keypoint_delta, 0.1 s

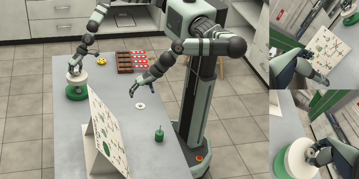R -280 1144 1607, 0 100 0, -77 0 -64, 23, tips 13 19 105, 21 56 106, 5 53 105, -9 36 47. L 72 971 1234, 0 100 0, 98 0 18, 81, tips 13 10 103, 18 -89 104, 3 -89 105, -11 -90 102. Base. Camera 1292, 2 61 79, 100 -4 0

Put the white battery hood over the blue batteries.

R500509501489499490511499509t502513497i499492498m500496499r500500499 L500500500 B500500500
